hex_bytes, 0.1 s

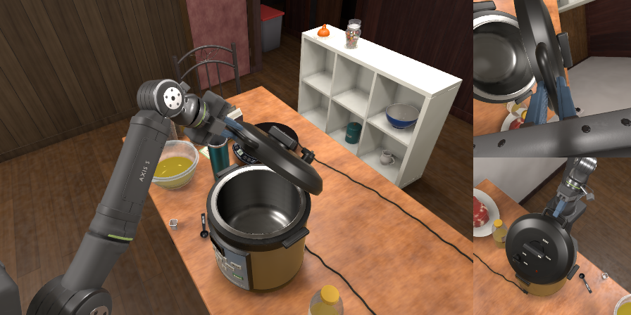R -44 485 636, 58 71 40, 58 -71 40, 15. Camera 1115, -5 67 74, 100 8 0

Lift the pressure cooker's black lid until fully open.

7FD9128567A78027FBE78
